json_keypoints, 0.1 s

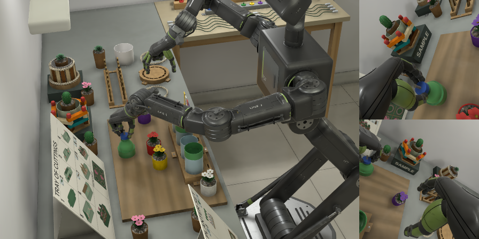R 461 -220 258, -1 0 -100, 97 -25 -1, 85, tips 15 -3 124, 24 97 125, 7 97 126, -10 40 66, -21 39 60. L 636 -50 108, 1 0 -100, -71 70 -1, 24, tips 14 -27 124, 23 -64 125, 7 -66 125, -10 -43 56, -22 -42 51. Base. Camera 707 1524 1301, -14 -80 -59, -98 20 -4
{"right": {"points": [462.2, -220.3, 378.3, 409.6, -207.3, 259.0, 511.4, -233.3, 257.6], "thumb": [14.9, -3.3, 124.3], "index": [24.0, 96.6, 125.4], "middle": [6.8, 96.8, 125.5], "ring": [-9.8, 39.9, 66.1], "little": [-21.2, 38.9, 59.6]}, "left": {"points": [634.4, -50.5, 227.9, 620.1, -35.1, 107.8, 651.1, -65.7, 108.1], "thumb": [14.5, -26.7, 124.0], "index": [23.4, -64.1, 125.1], "middle": [6.7, -66.3, 125.2], "ring": [-9.7, -43.4, 55.6], "little": [-21.6, -41.6, 50.8]}, "base": [0.0, 0.0, 0.000]}

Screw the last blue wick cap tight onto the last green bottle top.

{"right": {"points": [462.5, -220.3, 378.4, 409.4, -207.2, 259.1, 512.4, -233.5, 257.7], "thumb": [15.0, -4.0, 124.3], "index": [23.9, 97.2, 125.4], "middle": [6.7, 97.6, 125.5], "little": [-21.0, 38.8, 59.6]}, "left": {"points": [635.0, -49.4, 257.0, 625.2, -40.5, 136.9, 647.0, -59.0, 137.1], "thumb": [14.9, -46.2, 118.5], "index": [22.1, -55.2, 122.6], "middle": [6.1, -56.9, 121.8], "ring": [-9.9, -43.7, 55.3], "little": [-21.2, -41.6, 50.8]}}
